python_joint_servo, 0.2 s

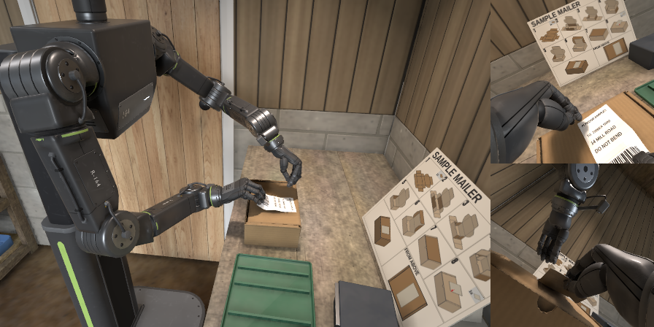R joints 11 11 -74 85 -92 -68 111, 438 51 925, 88 12 -46, 47 -1 88, 0, tips 12 34 104, 17 42 105, 4 44 104, -10 41 102, -23 40 92. L joints 38 40 -61 107 27 -58 71, 517 92 950, 1 -34 -94, -100 -3 0, 0, tips 11 -46 100, 18 -38 104, 2 -42 104, -11 -42 102, -23 -44 92. Torso joints 850. Base. Camera 465 -686 1440, -9 87 -48, 99 11 2
right.servo_j([0.194, 0.194, -1.285, 1.480, -1.597, -1.194, 1.943])
right.gripper.move(0.000)
right.move_thumb(0.012, 0.034, 0.104)
right.move_index(0.017, 0.042, 0.105)
right.move_middle(0.004, 0.044, 0.104)
right.move_ring(-0.010, 0.041, 0.102)
right.move_little(-0.023, 0.040, 0.092)
left.servo_j([0.658, 0.704, -1.063, 1.870, 0.464, -1.013, 1.239])
left.gripper.move(0.000)
left.move_thumb(0.011, -0.046, 0.100)
left.move_index(0.018, -0.038, 0.104)
left.move_middle(0.002, -0.042, 0.104)
left.move_ring(-0.011, -0.042, 0.102)
left.move_little(-0.023, -0.044, 0.092)
torso.move(0.850)
base.move(0.000, 0.000, 0.000)

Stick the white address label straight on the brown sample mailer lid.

right.move_thumb(0.014, 0.047, 0.099)
right.move_index(0.016, 0.032, 0.101)
right.move_middle(0.004, 0.040, 0.102)
right.move_ring(-0.010, 0.040, 0.101)
left.servo_j([0.657, 0.704, -1.063, 1.871, 0.462, -1.012, 1.240])
left.move_thumb(0.018, -0.071, 0.081)
left.move_index(0.015, -0.020, 0.093)
left.move_middle(0.004, -0.032, 0.099)
left.move_ring(-0.011, -0.043, 0.102)
